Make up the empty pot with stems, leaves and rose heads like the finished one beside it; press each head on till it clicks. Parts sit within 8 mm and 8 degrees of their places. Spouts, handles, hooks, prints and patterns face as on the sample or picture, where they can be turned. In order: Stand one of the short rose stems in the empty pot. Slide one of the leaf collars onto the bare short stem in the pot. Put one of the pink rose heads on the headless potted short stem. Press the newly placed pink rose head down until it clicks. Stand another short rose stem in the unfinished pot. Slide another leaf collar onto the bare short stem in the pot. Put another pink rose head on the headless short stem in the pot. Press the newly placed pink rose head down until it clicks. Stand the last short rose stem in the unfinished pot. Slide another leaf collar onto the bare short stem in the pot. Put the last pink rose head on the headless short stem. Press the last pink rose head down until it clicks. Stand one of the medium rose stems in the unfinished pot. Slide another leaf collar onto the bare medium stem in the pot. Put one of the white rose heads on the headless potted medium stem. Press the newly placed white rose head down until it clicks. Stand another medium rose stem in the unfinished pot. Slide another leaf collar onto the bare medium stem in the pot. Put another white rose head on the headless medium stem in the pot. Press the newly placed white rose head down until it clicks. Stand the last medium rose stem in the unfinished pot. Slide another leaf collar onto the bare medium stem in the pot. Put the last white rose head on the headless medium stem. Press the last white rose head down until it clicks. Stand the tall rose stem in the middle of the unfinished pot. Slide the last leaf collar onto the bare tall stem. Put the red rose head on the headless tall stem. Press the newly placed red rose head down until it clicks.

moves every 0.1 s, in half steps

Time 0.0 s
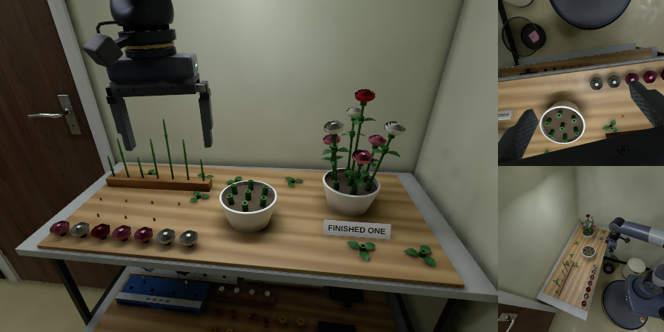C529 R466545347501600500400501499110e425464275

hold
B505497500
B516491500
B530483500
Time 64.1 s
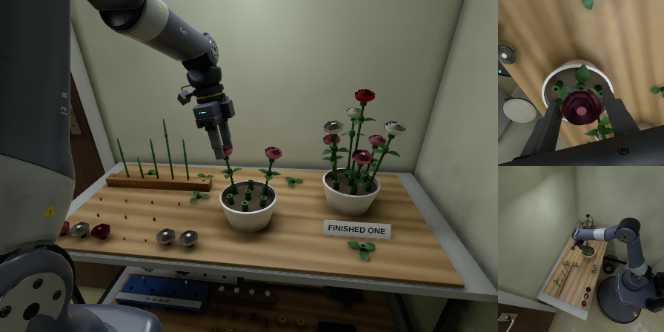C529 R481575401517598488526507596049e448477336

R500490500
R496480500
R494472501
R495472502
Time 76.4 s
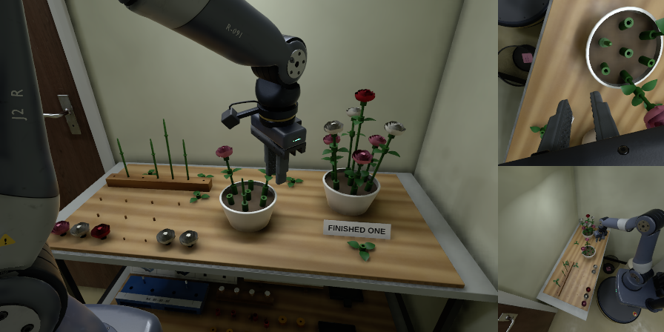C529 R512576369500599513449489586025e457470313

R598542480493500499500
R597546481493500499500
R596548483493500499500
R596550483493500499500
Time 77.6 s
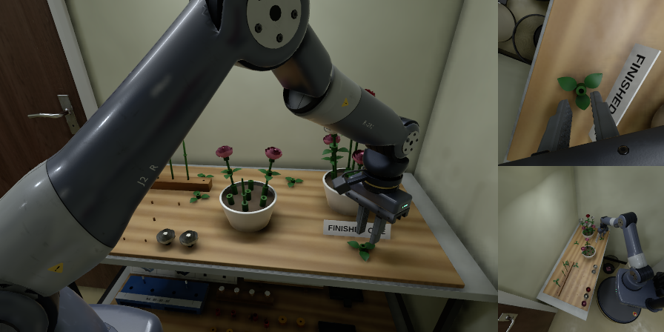C529 R558609360499600500449500586025e497500326

hold
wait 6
R497498499
hold
hold
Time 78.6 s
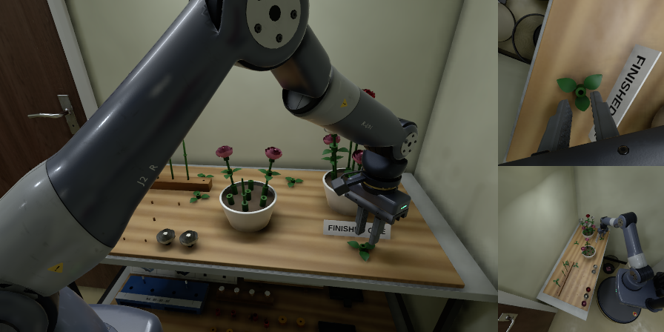C529 R557609360500600500449500586025e497500326

hold
R497508499
R495520498
R493526499
R495524498
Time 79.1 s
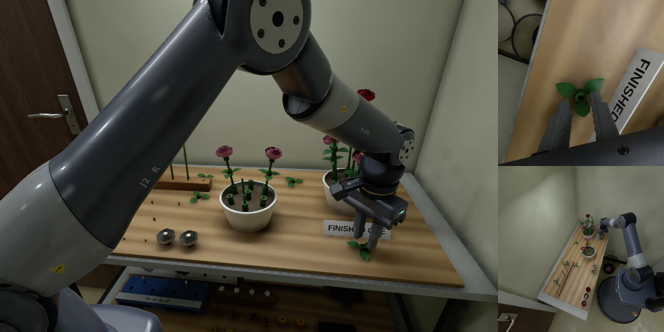C529 R557613360500600500449500586025e498501327

R497518499
R499512498
hold
hold
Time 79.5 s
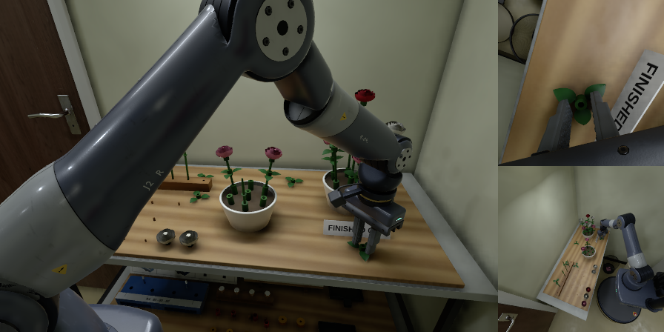C529 R556616360499600500449500586025e499503328

R498498501500500500484
hold
hold
R499500498
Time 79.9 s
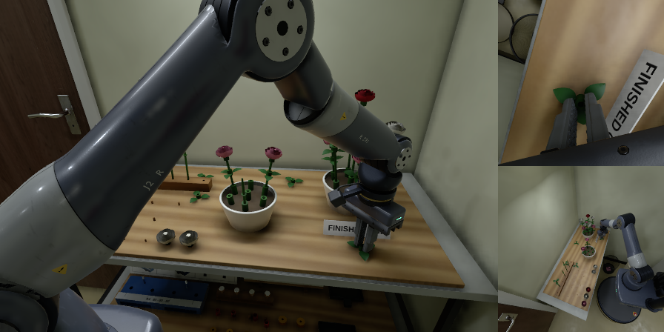C529 R556616360499600500449500586012e499503328

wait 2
R497478499
R491456500502500499500
R473430503504500498500
R452414506506500499500
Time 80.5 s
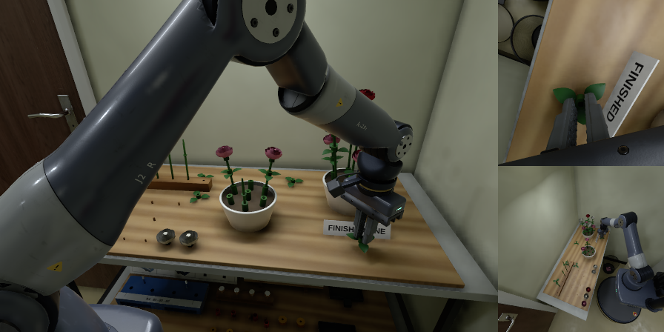C529 R554608360500600501449499586012e495497326

R432412511506500499500
R420420512508498499500
R412428513508498499500
R409432512509498500500
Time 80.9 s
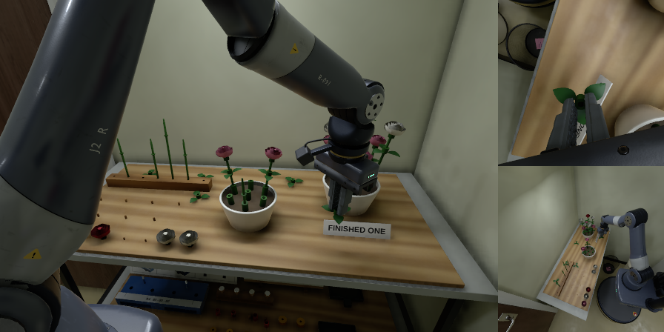C529 R538590363502600507448495586012e479482321

R405438514509500500500
R404442515509500500500
R404444515509498500500
R404444515507498501500
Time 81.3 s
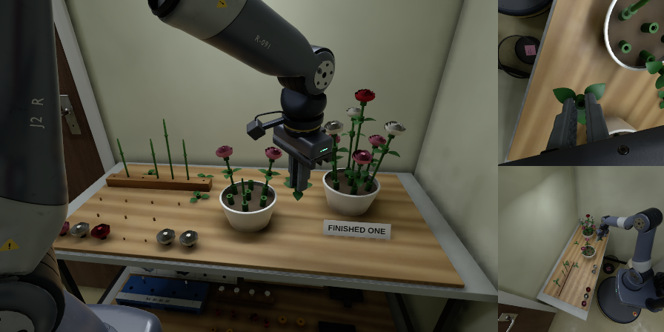C529 R518577367502599514448489585012e462471313

R404448517506498499500
R404452517508500499500
R413462515507500501500
R428474515
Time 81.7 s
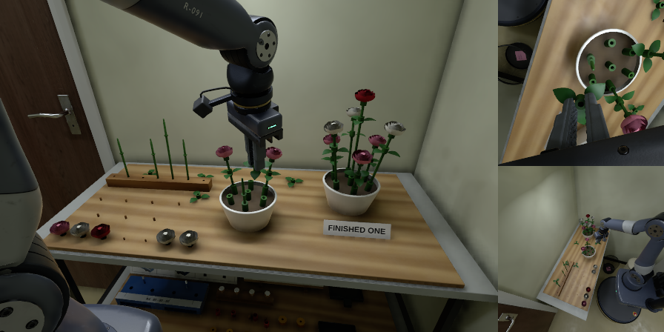C529 R497566370503598519447486584012e446466304

R457496511503500501500
R479512507
R494512505
hold
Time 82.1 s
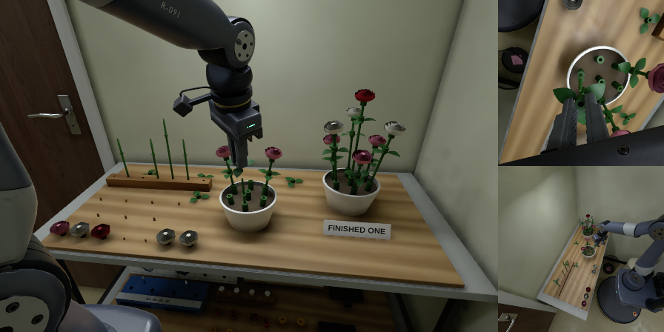C529 R491567372503598520447484584012e444465303

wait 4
R502500499
hold
R502500499
hold
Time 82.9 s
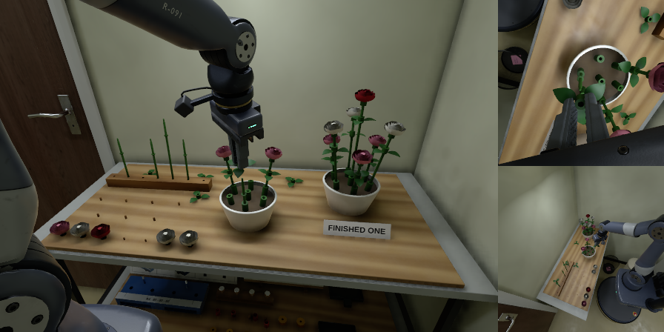C529 R492567372503598520447484584012e444465304

hold
R501516502498500501500
R502530504499500503500
R502532505
R502526504
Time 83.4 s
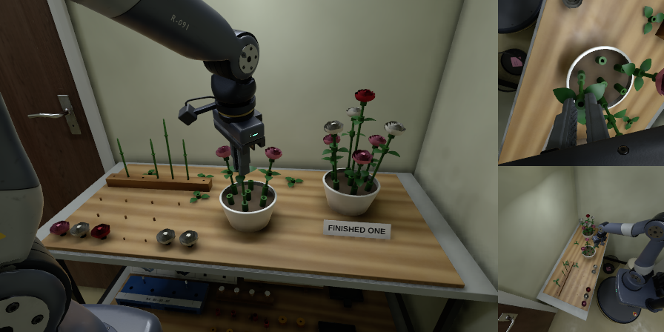C529 R492572373502598520448484584012e447466307

R499520503
R499514503
hold
hold
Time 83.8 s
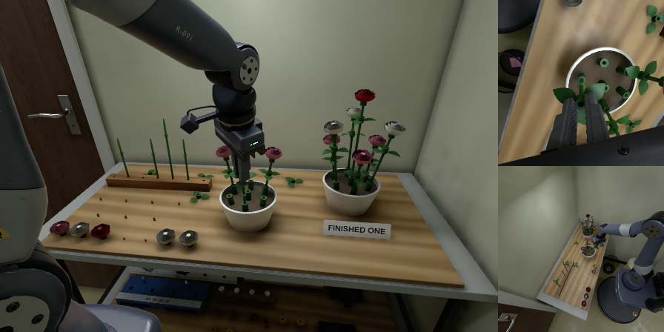C529 R492576374502598520448484584012e448467309

hold
R502516504
R503534507
R502544510
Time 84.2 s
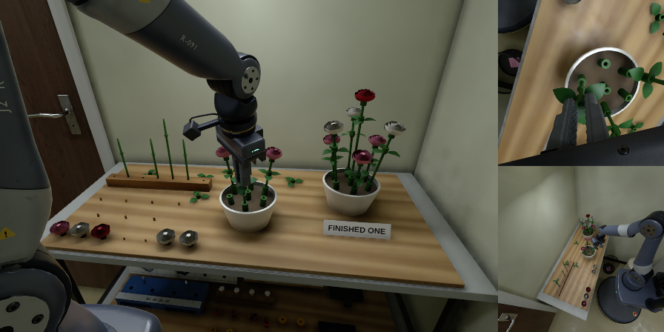C529 R492580375502598520448484584012e450468311

R501542508
R501532506
R499520503
R498510501
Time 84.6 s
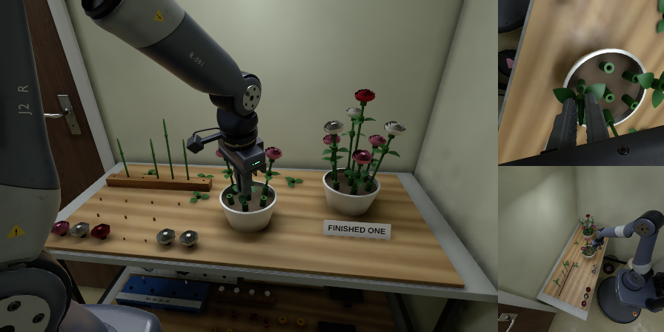C529 R492586376502598520448484584012e454469316

R500504500500500500512
hold
R500502500
hold
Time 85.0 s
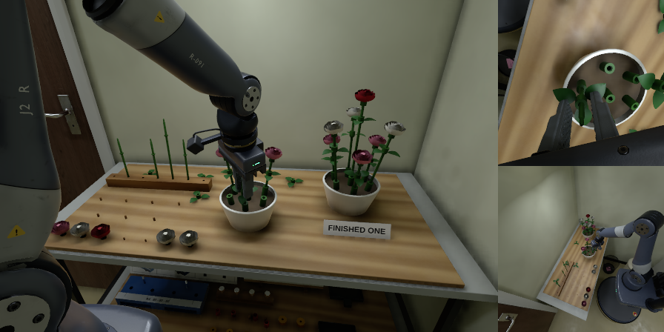C529 R492587376502598520448484584024e454470316

hold
hold
R500480496
R499458492
R498438486
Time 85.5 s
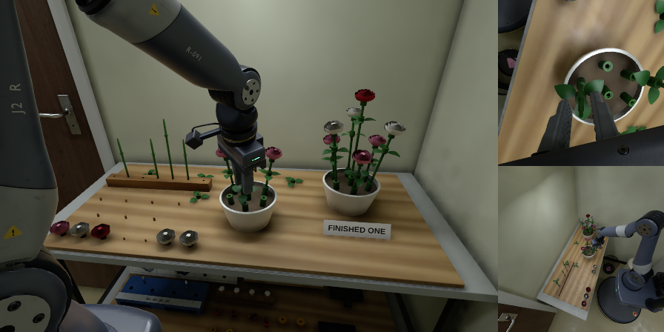C529 R492582375502598520448484584025e452468313

R493430484
R470442487498502501500
R445464494498502501529
R419488499496502502500
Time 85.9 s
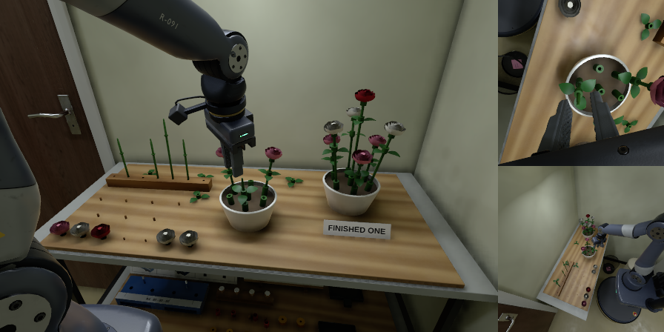C529 R486571373502598519448485584026e444465304

R400504501496502502500
R394514504495504502500
R393518506495504502500
R396522507495504502500
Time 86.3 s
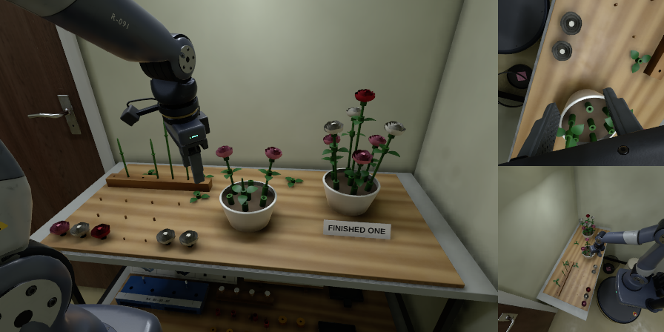C529 R467572374502599516451487586054e438464301

R394524508495504502500
R396526507495504502500
R396528507495504502500
R396528507495504502500
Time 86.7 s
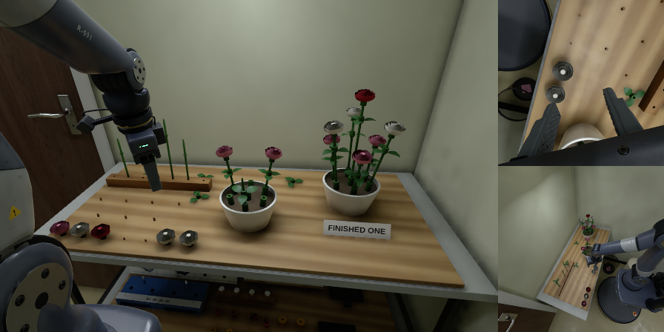C529 R441578376501599511453491588054e435465304

R397526509495504502500
R397526509495504502500
R397526509495504502500
R396526507495504502500
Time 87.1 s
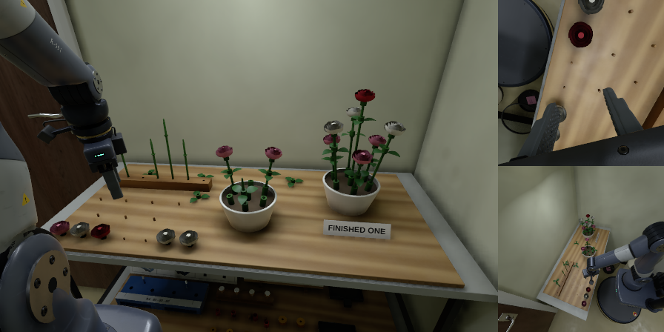C529 R421583377501600508456494590054e430467312

R394528508495504502500
R397530509495504502500
R397534509495504502500
R398538508495504502500
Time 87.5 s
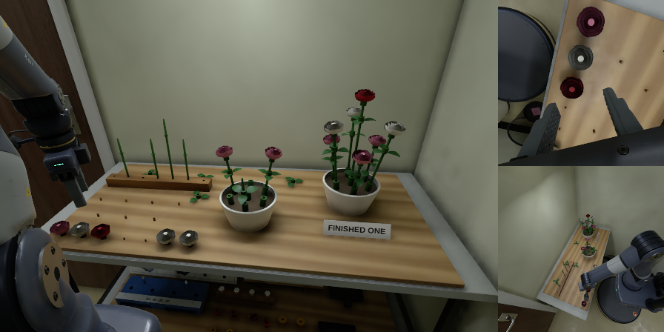C529 R396590379501600503459498591054e420471323

R405544508495504502500
R420550507
R439554505
R464546503499500503500
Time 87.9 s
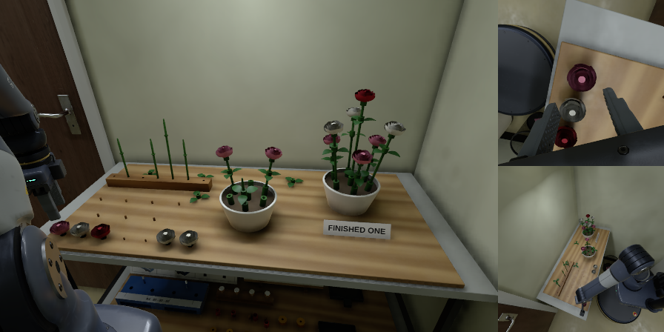C529 R380600381501600500461500592054e408478332

R488532503
R500516500
hold
hold
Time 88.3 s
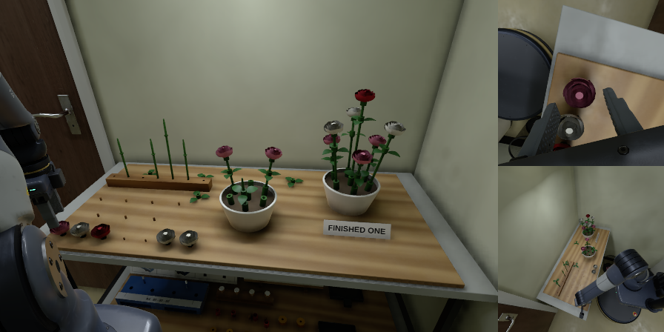C529 R376606381500600500461500592054e406481335

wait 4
R504498498
hold
R502498499
hold
R502500499
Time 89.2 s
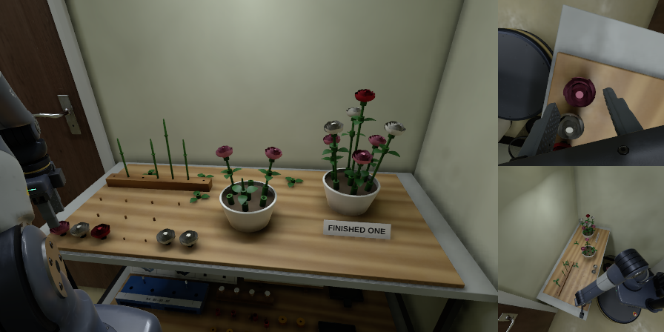C529 R377606381500600500461500592054e406481335

R501514497
R498528496
R498534496
R499532498
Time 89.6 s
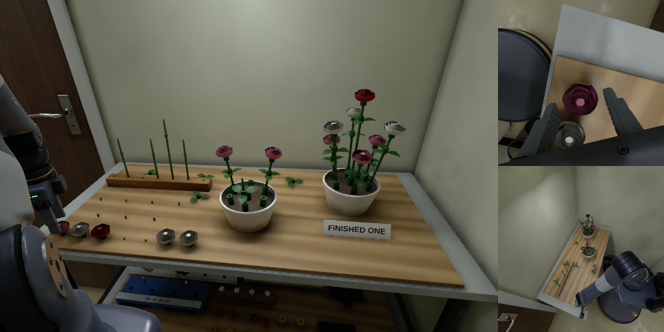C529 R376611380500600500461500592054e404483338

R502526499
R502516499
hold
hold
